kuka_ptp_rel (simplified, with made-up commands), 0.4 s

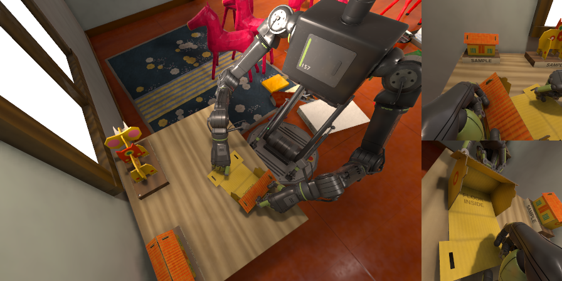R joints 38 20 -39 91 44 -71 -13, 531 -65 22, 5 -4 -100, 63 78 0, 28, tips 16 17 107, 16 76 108, 6 44 74, -10 40 66, -22 39 60. L joints 18 21 -10 105 45 -69 32, 519 127 73, 1 -63 -78, -100 -1 -1, 27, tips 15 -18 107, 16 -76 108, 6 -43 74, -10 -40 66, -22 -39 59. Torso joints 330. Base. Camera 762 165 806, -31 -40 -86, -72 69 -6

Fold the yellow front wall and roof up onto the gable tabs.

R: PTP_REL {A1 -0.67, A2 0.16, A3 1.40, A4 0.55, A5 2.26, A6 1.30, A7 -0.58}
R: GRIP(23.9)
R: SET_thumb({thumb_x -0.5, thumb_y 0.6, thumb_z -1.3})
L: GRIP(30.3)
